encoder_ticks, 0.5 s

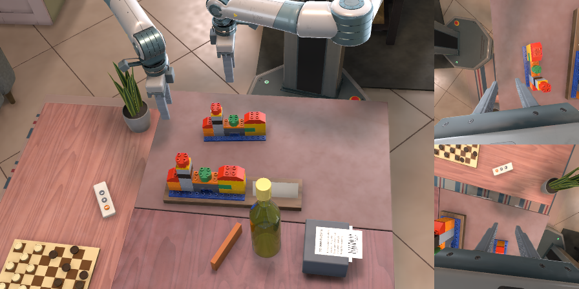R joints 96 44 -102 95 94 -82 -58, 643 -273 116, 0 0 -100, -96 -29 0, 50. L joints 97 0 -94 98 96 -86 25, 483 -123 155, 0 0 -100, 96 29 0, 50. Torso joints 631. Base. Camera 1542 347 1323, -54 -28 -80, -35 93 -10
3143,2554,892,3126,3120,1117,1392,50,3151,2043,983,3167,3144,1070,2331,50,631,0,0,2048

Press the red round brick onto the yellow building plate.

done
